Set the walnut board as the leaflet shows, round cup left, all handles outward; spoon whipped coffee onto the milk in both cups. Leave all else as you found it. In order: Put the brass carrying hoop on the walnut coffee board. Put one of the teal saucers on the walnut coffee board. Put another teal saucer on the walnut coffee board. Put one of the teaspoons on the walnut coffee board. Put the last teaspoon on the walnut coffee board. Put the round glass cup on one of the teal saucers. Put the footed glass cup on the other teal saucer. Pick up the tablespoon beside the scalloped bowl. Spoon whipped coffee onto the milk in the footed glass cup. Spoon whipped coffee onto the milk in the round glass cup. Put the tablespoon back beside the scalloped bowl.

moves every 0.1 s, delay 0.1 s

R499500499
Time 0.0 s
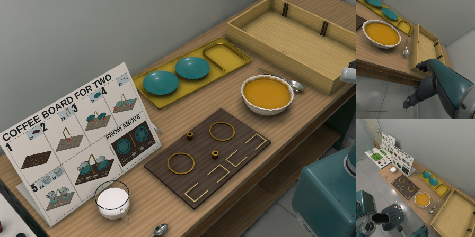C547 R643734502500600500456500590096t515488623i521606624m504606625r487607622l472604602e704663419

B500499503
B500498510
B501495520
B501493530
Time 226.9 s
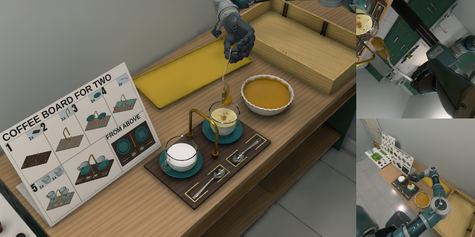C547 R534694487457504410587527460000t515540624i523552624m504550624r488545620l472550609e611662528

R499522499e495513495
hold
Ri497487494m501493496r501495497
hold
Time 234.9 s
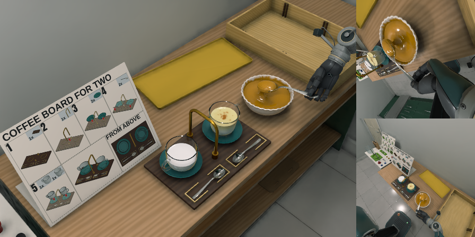C547 R603743502446510416479594525000t515541624i520555625m505550624r488545620l472550609e700664526

hold
Ri500486494m500494497
hold
hold
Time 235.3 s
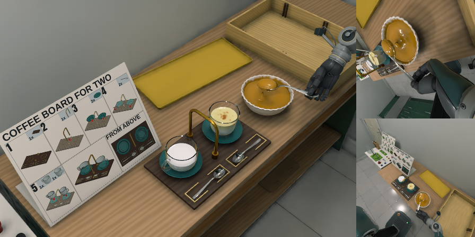C547 R603743503446510416478594526000t515541624i520555625m505550624r488545620l472550609e701664526

hold
hold
hold
hold
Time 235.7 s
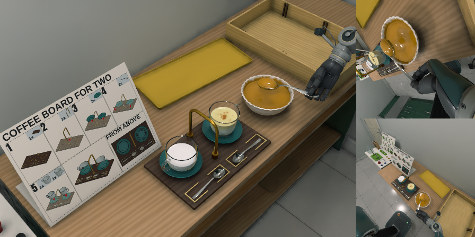C547 R603743503446510416478594526000t515541624i520555625m505550624r488545620l472550609e701664526

hold
hold
hold
hold
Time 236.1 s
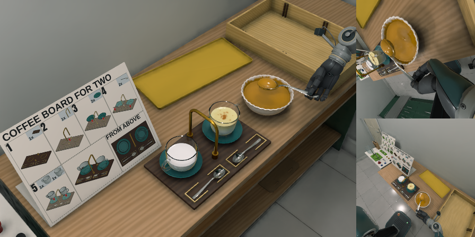C547 R603743503446510416478594526000t516541624i520555625m505550624r488545620l472550609e701664526

hold
hold
hold
hold
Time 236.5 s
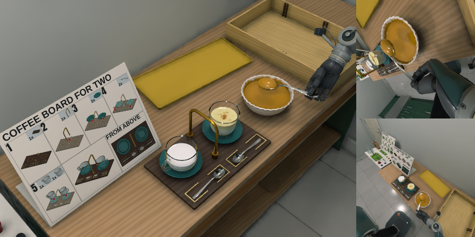C547 R603743503446510416478594526000t515541624i520555625m505550624r488545620l472550609e701664526

hold
hold
hold
hold
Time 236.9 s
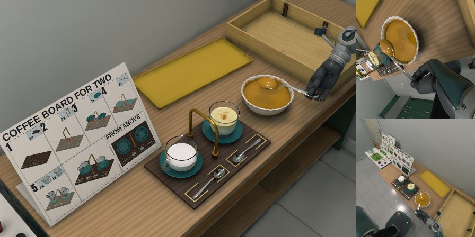C547 R603743503446510416478594526000t515541624i520555625m505550624r488545620l472550609e701664526

hold
hold
hold
hold
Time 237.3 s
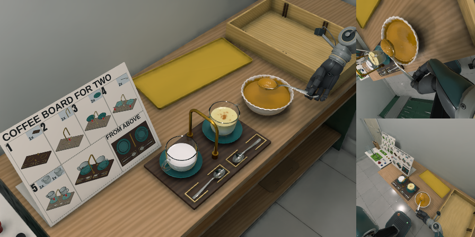C547 R603743503446510416478594526000t516541624i520555625m505550624r488545620l472550609e701664526

hold
hold
hold
hold
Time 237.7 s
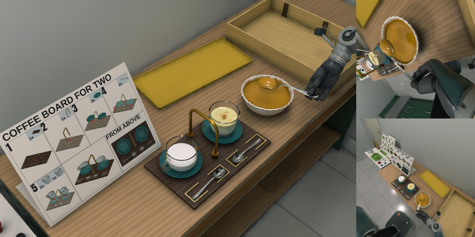C547 R603743503446510416478594526000t516541624i520555625m505550624r488545620l472550609e701664526

hold
hold
hold
hold
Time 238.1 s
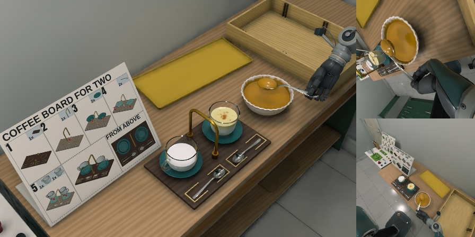C547 R603743503446510416478594526000t516541624i520555625m505550624r488545620l472550609e701664526

hold
hold
hold
hold
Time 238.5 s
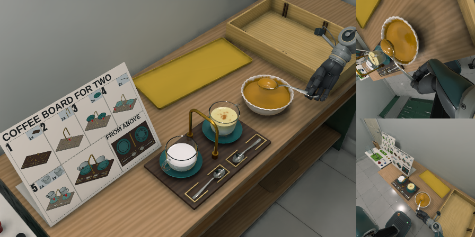C547 R603743503446510416478594526000t516541624i520555625m505550624r488545620l472550609e701664526

hold
hold
hold
hold
